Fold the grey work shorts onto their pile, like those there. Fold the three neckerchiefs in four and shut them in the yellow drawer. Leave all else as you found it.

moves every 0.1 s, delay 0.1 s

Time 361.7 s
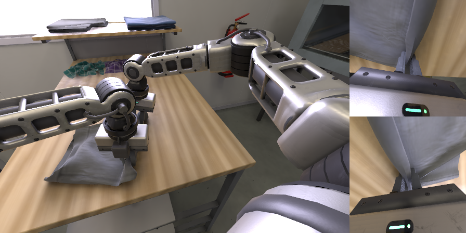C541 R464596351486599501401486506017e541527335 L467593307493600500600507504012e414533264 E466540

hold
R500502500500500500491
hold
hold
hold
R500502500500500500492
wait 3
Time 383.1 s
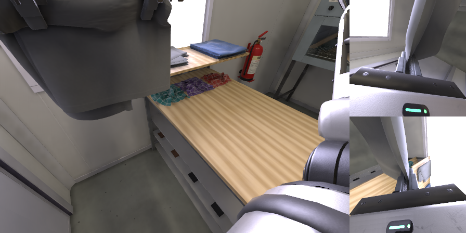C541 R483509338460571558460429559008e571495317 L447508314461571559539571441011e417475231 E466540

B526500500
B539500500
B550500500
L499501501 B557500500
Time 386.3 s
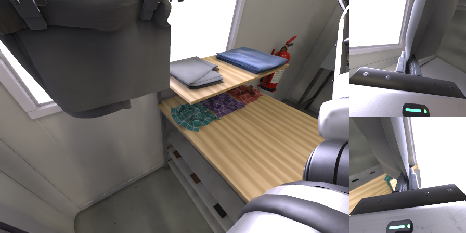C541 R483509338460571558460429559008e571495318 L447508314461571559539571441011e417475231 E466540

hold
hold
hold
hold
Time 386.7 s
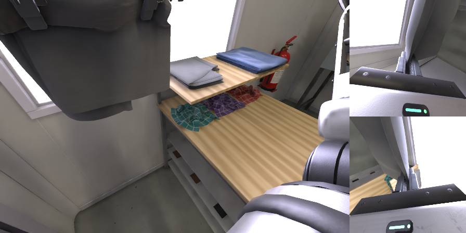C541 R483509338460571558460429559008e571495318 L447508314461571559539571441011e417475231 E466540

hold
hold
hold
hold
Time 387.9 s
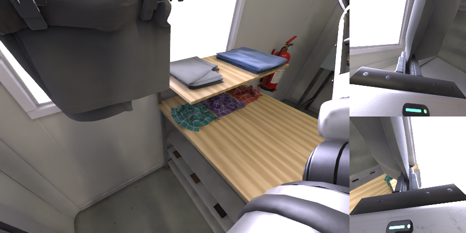C541 R483509338460571558460429559008e571495318 L447508314461571559539571441011e417475231 E466540

hold
hold
hold
hold
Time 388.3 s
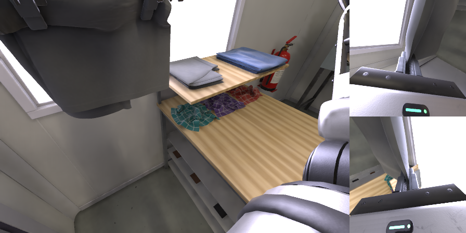C541 R483509338460571558460429559008e571495318 L447508314461571559539571441011e417475231 E466540

hold
hold
hold
hold
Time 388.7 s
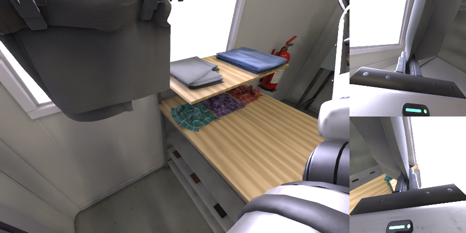C541 R483509338460571558460429559008e571495318 L447508314461571559539571441011e417475231 E466540

hold
hold
hold
hold
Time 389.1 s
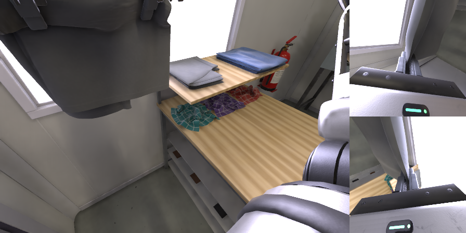C541 R483509338460571558460429559008e571495318 L447508314461571559539571441011e417475231 E466540

B500500497
B500500485
B500500467
R502500500 L502500500 B500500451
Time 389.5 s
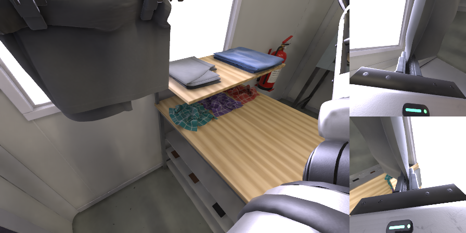C541 R483509338460571558460429559008e570495319 L447508314461571559539571441011e417475230 E466540

B500500443
B500500444
L500499500 B500500454
B500500471
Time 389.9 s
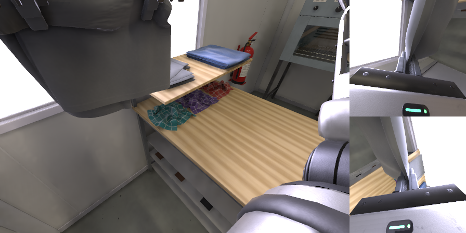C541 R483509338460571558460429559008e570495319 L447508314461571559539571441011e417475230 E466540

B501500490
R498499500 L498500499 B508500500
B519500502
R498501502 B531500501
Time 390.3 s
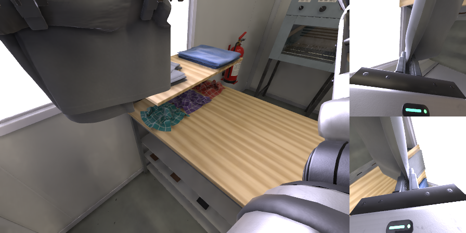C540 R483508338460571559460429558008e572495318 L447508314460570559539571442011e417475231 E466540

B542500500
B551500500
B558500500
B563500501
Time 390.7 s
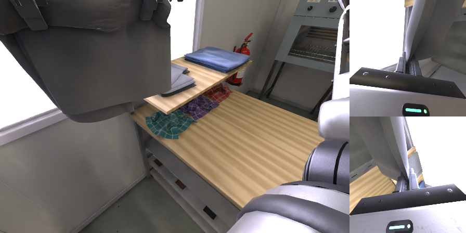C541 R483509338460571558460429559008e573495315 L447508314461570559539571442011e418475229 E466540

B566500501
B567500501
B567500500
B564500500
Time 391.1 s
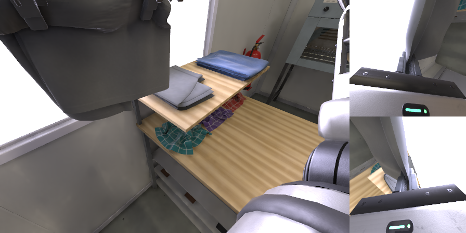C541 R483509338460571558460429559008e573495315 L447509314461571559539571441011e419475228 E466540

B559500501
R501499499 B552500501
B544500500
B534500500
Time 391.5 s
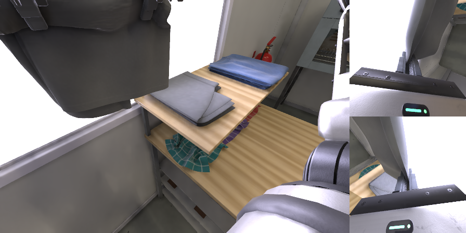C541 R483509338460571558460430559008e572495317 L447509314461571559539571441011e417475231 E466540

B523500500
B511500500
B503500497
B499500488
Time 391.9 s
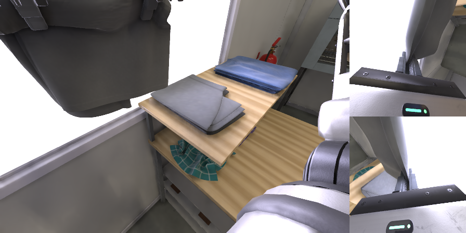C541 R483509338460571558460430559008e572495317 L447509314461571559539571441011e417475231 E466540

B499500475
R501500501 B500500462
R502500501 L501500501 B501500451
B501500442
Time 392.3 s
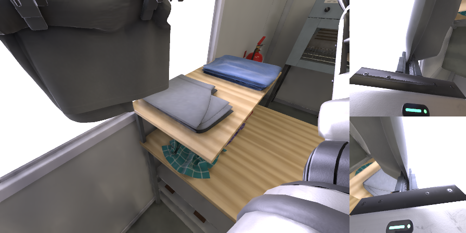C541 R483509338460571558460429559008e570495319 L447508314461571559539571441011e417475230 E466540

L501499500 B501500434
B500500427
B500500423
B500500422
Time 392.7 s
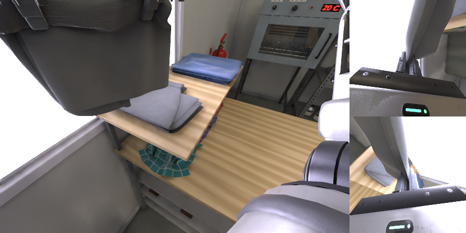C541 R483509338460571558460429559008e569496320 L448508314461571559539571441011e417475229 E466540

B500500423
B500500425
B500500430
B500500436
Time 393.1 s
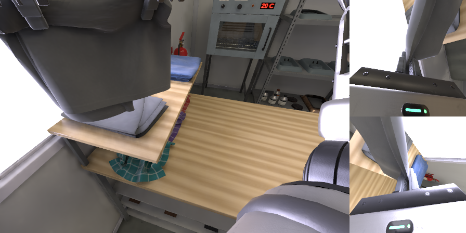C541 R483509338460571558460429559008e569496319 L448508314461571559539571441011e417475229 E466540

B500500445
B500500455
B500500467
L499500499 B500500479
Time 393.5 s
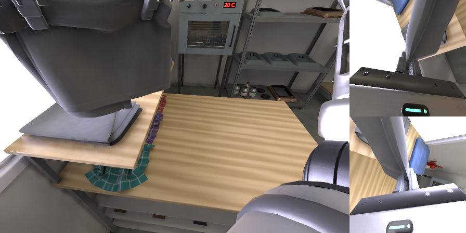C541 R483509338460571558460429559008e570496319 L448508314461571559539571441011e417475231 E466540

B500500491
R498500499 L498500499
hold
hold
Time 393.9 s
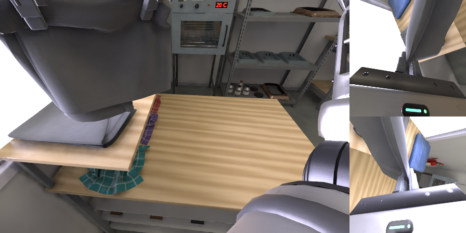C541 R483509338460571558460429559008e571495318 L447508314461571559539571442011e417475232 E466540

hold
hold
hold
hold
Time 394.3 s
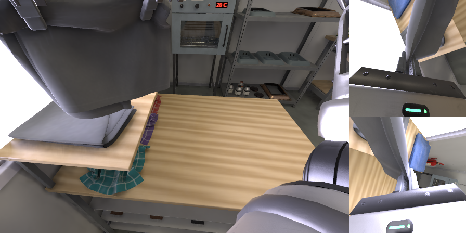C541 R483509338460571558460429559008e571495318 L447509314461571559539571441011e417475231 E466540

hold
E508502
E531508
E560515
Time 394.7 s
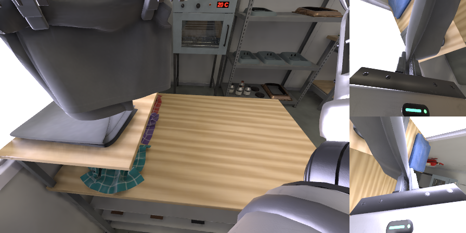C541 R485509338461571559461429559008e573495317 L449508315462571560538571441011e417475233 E467540

E581520
E581520
E559515
hold
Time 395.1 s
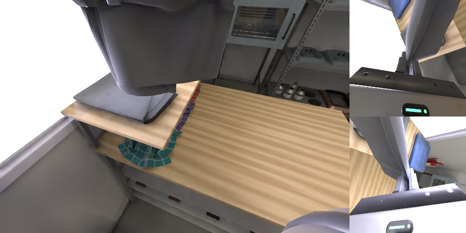C545 R519507338481571568481429568008e596494290 L478507326482571568518571432011e422473258 E484545

hold
hold
hold
hold
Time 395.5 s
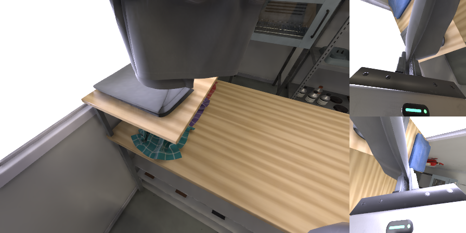C546 R527506336486571569486429569008e601493283 L485506328487571570513571431011e425473264 E489546

hold
hold
hold
hold
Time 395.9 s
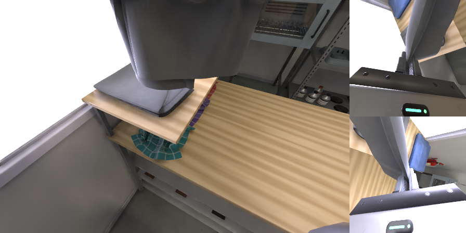C546 R527506336486571569486429570008e601493283 L485506328487571570513571431011e425473264 E489546

hold
hold
hold
hold
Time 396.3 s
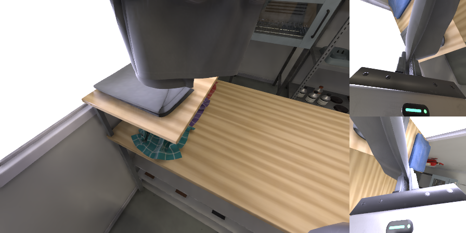C546 R527506336486571569486429570008e601493283 L485506328487571570513571431011e425473264 E489546

hold
hold
hold
hold
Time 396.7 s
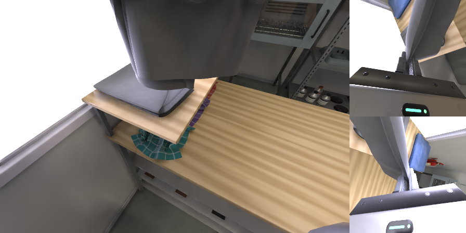C546 R527506336486571569486429569008e601493283 L485506328487571570513571431011e425473264 E489546

hold
hold
hold
hold
hold
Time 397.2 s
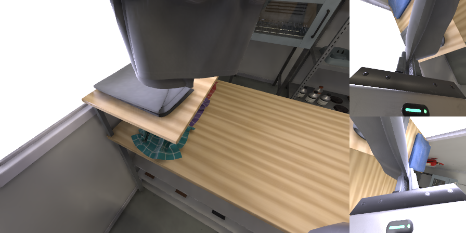C546 R527506336486571569486429570008e601493283 L485506328487571570513571431011e425473264 E489546

hold
hold
hold
hold
hold
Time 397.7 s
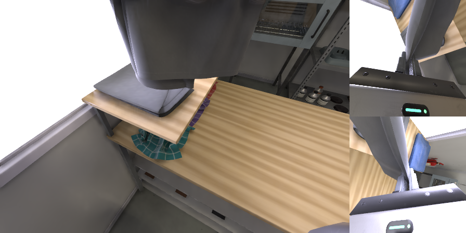C546 R527506336486571569486429570008e601493283 L485506328487571570513571431011e425473264 E489546

hold
hold
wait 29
R499500502501501500500 L499500504500501500500
R498500505501502500500 L498500508501502500500
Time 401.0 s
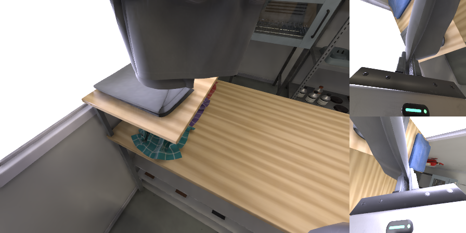C546 R527506336486571569486429570008e601493283 L485506328487571570513571431011e425473264 E489546

R497499509502503500500 L496499514503503501500
R496499512504504501500 L495499518504504501500
R496499514505506501500 L494499522504505501500
R495499515505506501500 L493499524504506501500
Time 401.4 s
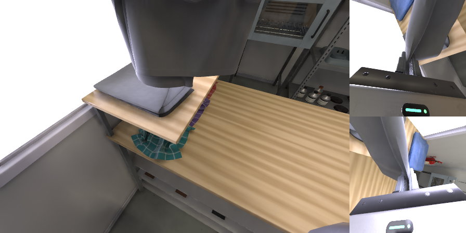C546 R526506340489568572489427568008e599492284 L484506333489568572510573433011e423474265 E489546

R494499516504506501500 L493500525505506500500
R494499517505506501500 L493500526505506500500
R495499517505507500500 L493499526505507501500
R494499516505507500500 L494499525505507501500
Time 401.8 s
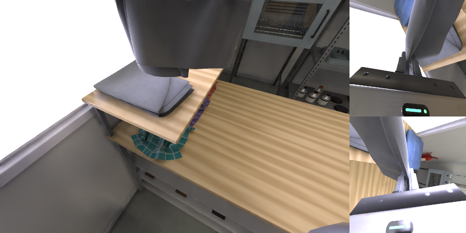C546 R524506347495563577496423563008e594491288 L481506344495564577504577437011e420478268 E489546

R494500516505506500500 L494500525505506500500
R494500516505506500500e487495505 L494500525505506500500
R494500516505506501500e486494505 L494500525505506500500
R494500515505506500500 L494500525505506500500
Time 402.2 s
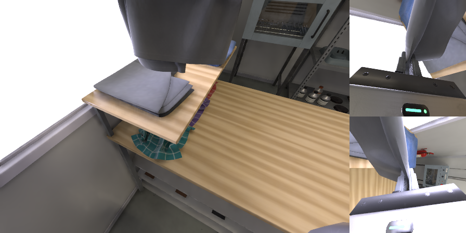C546 R521506354503558581501418558008e588489291 L478506355502558581498581442011e417483271 E489546

R494501515505506500500 L494500526505507500500
R494501516505507500500 L495501526505507500500
R494500516505507500500 L495500525506506499500
R494500516505506499500 L495500525506506499500
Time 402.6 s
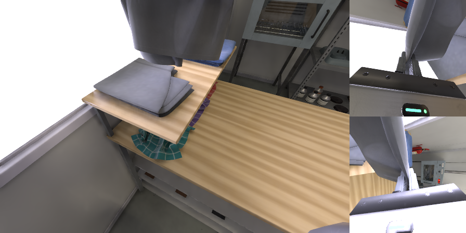C546 R519507361511552585507415552008e582487294 L476507366511553584493585448011e415488275 E489546

R494501515505506499500 L495500525505507499500e498511506
R494501516505507499500 L495501525505507499500
R494501516506507499500 L495501525506507499500
R494501515506506499500 L496501525506507499500
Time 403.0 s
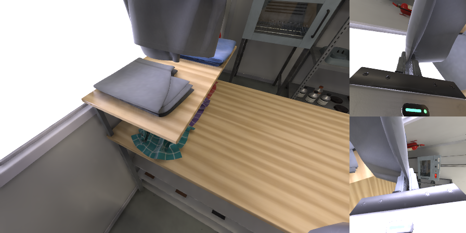C546 R516507368520546587510411545008e574487297 L474507377520546586490589455011e414493278 E489546

R494502515505506499500 L497501525505507499500
R494501515505507499500e478499505 L498502525505506499500
R494502515505507498500 L497502525506506498500
R493502515506507498500 L497501525506507498500
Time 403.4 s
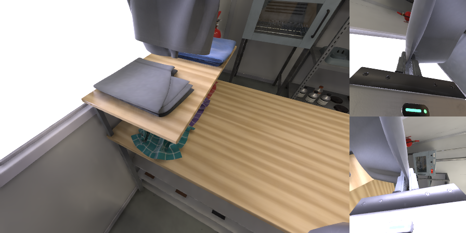C546 R514508374529539587512408537008e565487300 L473508388529540587487592462011e415500282 E489546

R493503516506507498500 L497501525506507498500
R494503515505506498500 L498502525506507498500
R495502514504506498500 L498502523505506498500
R495502511504506498500 L498502519505505498500
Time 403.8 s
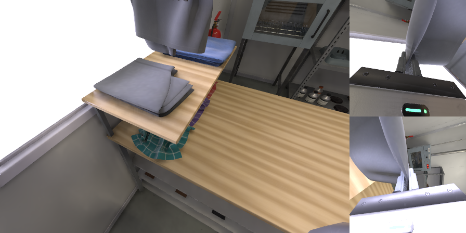C546 R511509381539531587513405529008e555489303 L472509399539532586487595471010e420509288 E489546

R496502508504504499500 L499501514504504499500
R497501505503502499500 L499501510503503500500
R499500503 L500500505502502500500
hold
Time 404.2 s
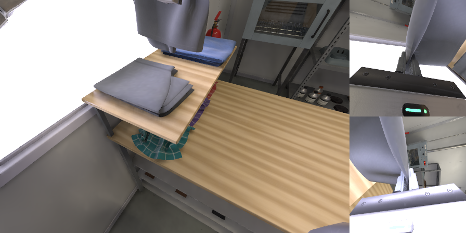C546 R509510385545526585512404523008e549492305 L471510405545527585488596476010e427514291 E489546

hold
hold
hold
hold
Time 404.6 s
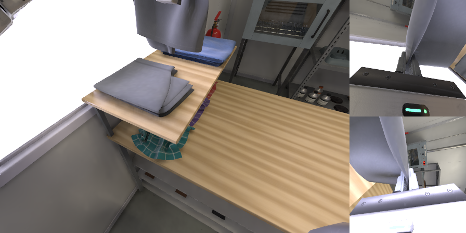C546 R509510386545526585512403523008e548492305 L471510406546526585488597477010e428515292 E489546

hold
hold
hold
hold
hold
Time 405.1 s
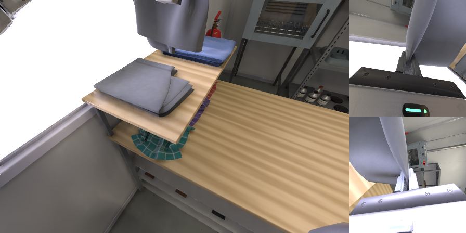C546 R509510385545526585512403523008e548492305 L471510406546526585488596477010e428515292 E489546

hold
hold
hold
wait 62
R500502499 L500502499
